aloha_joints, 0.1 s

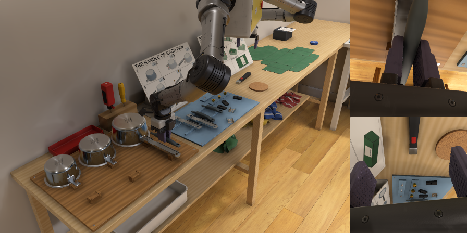R joints -67 18 46 133 57 -84 -105, 29 -464 182, 1 14 -99, -100 6 0, 94. L joints -44 65 -6 118 43 -59 13, 183 444 77, 0 0 -100, -34 -94 0, 16. Torso joints 591. Base. Camera -321 1497 865, 34 -79 -51, -93 -37 -4
[-0.767, 1.137, -0.105, 2.067, 0.749, -1.021, 0.235, 0.18, -1.162, 0.316, 0.811, 2.324, 0.996, -1.466, -1.827, 1.00, 0.591, 0.000, 0.000, 0.000]

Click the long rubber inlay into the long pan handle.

[-0.710, 1.105, -0.154, 1.993, 0.747, -1.000, 0.188, 0.15, -1.162, 0.316, 0.811, 2.325, 0.995, -1.466, -1.827, 1.00, 0.591, 0.000, 0.000, 0.000]
